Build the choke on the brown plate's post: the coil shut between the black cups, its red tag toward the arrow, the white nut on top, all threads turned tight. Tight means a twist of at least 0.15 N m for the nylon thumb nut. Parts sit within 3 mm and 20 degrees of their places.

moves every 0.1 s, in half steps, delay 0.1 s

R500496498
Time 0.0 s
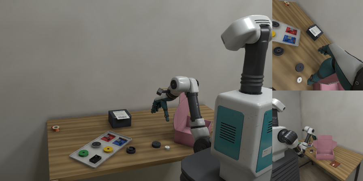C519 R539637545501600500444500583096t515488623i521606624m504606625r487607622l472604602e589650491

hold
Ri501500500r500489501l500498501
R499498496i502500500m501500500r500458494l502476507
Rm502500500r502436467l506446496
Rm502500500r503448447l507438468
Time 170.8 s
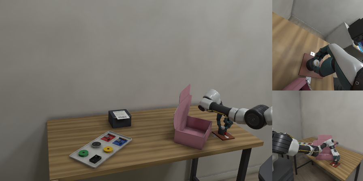C519 R639669585500600500599500512020t511528624i523563625m506564625r490543556l478542551e648618509

R501496496500480500500t501496500
R501496496500460500500
R499496496500434500500t502499500i500502500m500502500r500499502l500500502
R499496496500414500500t502500500r500498506l501498505
R501496496500398500500t502500500r500499504l500499503
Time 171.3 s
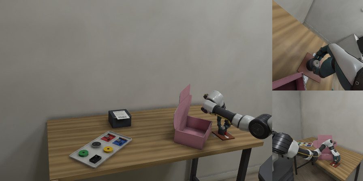C519 R639669585500600500586500551029t513525624i524568625m506569625r490542558l478541553e655631502

R501496496500388500500r500499503l501498505
R501496496500390500500t501505501i500497501m500495500r500499506l501499505
R499496496500408500500
R498494499502434500500t501505500i500496500m500495500
R498496499502466500500i500494500m500494500
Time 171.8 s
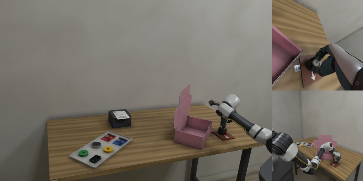C519 R639669585500600500523500597022t515528625i524565626m506564626r490540566l479539560e673643494

R500496498500486500500t500501500i500494500m500495500
Rt500501500i500494500m500497500
R501496498500498500500t500506499i500497499m500497499
R499496496500498500500t502522493i498491496m500491495r500500498l500500498
Rt503530488i498487494m500487493r500500497
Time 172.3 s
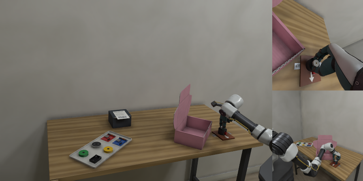C519 R639669585500600500516500599017t515529625i524561626m506561626r490540566l479539560e675643494

R499496496500498500500l501500497
R500496498500502500500t502528489i498486495m499487494r500500497
R500494498500510500500t502529489i497485495m499486494r500500497l501501497
R500494498500522500500t502532486i496484494m499484493
R500496498500532500500t502527489i497486495m500487494r500500497l500500498
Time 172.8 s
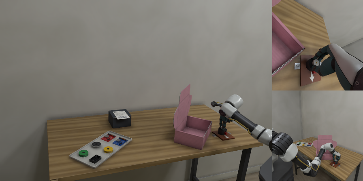C519 R639669585500600500522500597015t515530624i524560625m506561625r490540561l479540555e673643494

R500496498502540500500t503527490r500501497l500500498
R500496498502542500500m499486494l500500498
R500496498500544500500i497488496r500501497l500501498
R500496500500544500500t508531487i496487495m498483492r500501498l500501498
R500496500500544500500t510534485i496485494m498481491
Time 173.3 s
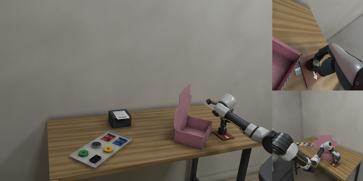C519 R639669585500600500554500584015t510530624i524559625m507562626r490541557l478541552e665639496

R500496498500542500500t511538482i497484493m498480489r500501499l500501499
R501496498500542500500t512538482m498480490r500501499l500501499
R501496498500544500500
R502494500500544500500t513537482r499501499
R502494501500542500500i495483493m504485493
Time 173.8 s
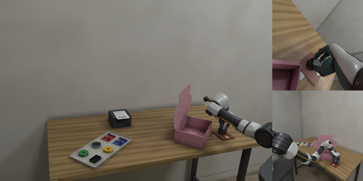C519 R639669585500600500581500559011t510532623i526558625m500558624r490542556l478542551e657633500

R502494501500544500500
R502494501500544500500t514536483i494482492
R502494501500544500500
R502494501500542500500m503483491
R502494500502540500500
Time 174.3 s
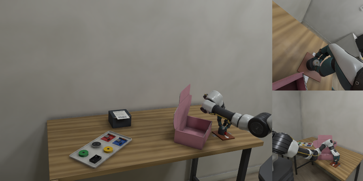C519 R639669585500600499596500527013t510531624i524559625m503559625r489543556l478542551e650623506

R502494500502534500500t516537482
R500494500502524501500
R499494504500512502500
hold
Rt517538482i497479491
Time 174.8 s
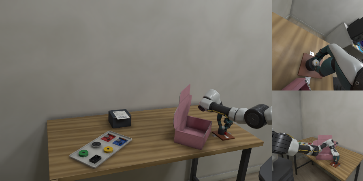C519 R640669585501600499600499510014t509531624i523560625m507560625r489543556l478542551e647616509

hold
Rt515531487i497483493m498486493
Rt506512497i498494498m499494498
R499494504502496501500t500499500i499501500m500501500
Rt500497500i499503500m501503500
R499496502500494502500t501496500i500505500m501505500
Rt504493500i500510500m500509499r500499502l500500502
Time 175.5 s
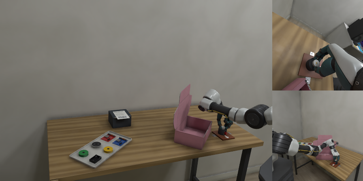C519 R640669585501600500599499511020t508528624i524562625m507563626r489543556l478542551e648617509

R500496498500494502500t506495500i500507500m499508499r500498506l501498505
R501496496500484500500t505498500i500503500m499505499r500499504l501496505
R501496496500468500500t503501500m499500500r500499507l501498505
R501496496500444500500l500500503
R499496494500422500500r500499505l500501503
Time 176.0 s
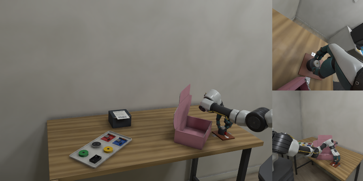C519 R639669586500600500596500527031t514524624i524569626m506570625r490540562l478539557e652625505

R501496494500410500500r500500502
R501496496500408500500t501502500i500496500m500497500r500500501l501499502
R501496498502420500500t501504500i500494500m500496500l501499501
R499496496502434500500m500496501
R497496497500458500500t500503501i500494500m500496501
